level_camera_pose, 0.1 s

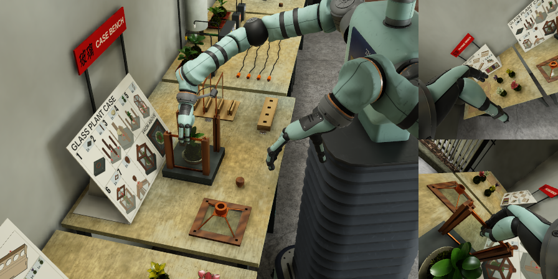R -89 853 1110, -3 99 -11, -23 -11 -97, 0, tips 13 36 104, 18 44 105, 3 44 105. L 154 556 654, 0 100 0, 100 0 8, 81, tips 13 10 103, 18 -89 104, 3 -89 105. Base. Camera 1007, -1 61 79, 100 2 0
R478713527497599489477489403000t500500500i500500500m500500500 L538639413500600500600500508081t500500500i500500500m500500500 B500500500

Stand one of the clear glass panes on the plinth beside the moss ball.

R478714527497599489477489403000t506542468i497471479m502482488 L539639413
